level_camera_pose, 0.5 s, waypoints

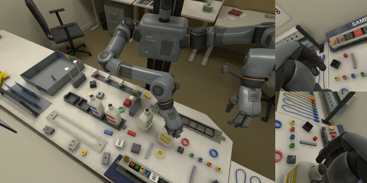R 153 599 248, -1 100 0, 48 1 -88, 34, tips 17 22 123, 26 72 124, 6 72 124, -13 40 66. L 365 483 246, 0 100 0, 8 0 100, 38, tips 17 -19 124, 26 -74 125, 6 -74 124, -13 -40 66. Base. Camera 794, 0 79 61, 100 0 0
R538650312499600500548501412034t500500500i500500500m500500500r500500500 L591621311500600500508500600038t500500500i500500500m500500500r500500500 B500500500

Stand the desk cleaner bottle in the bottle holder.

R538651312499600500548501412019t500507500i500492500m500490500
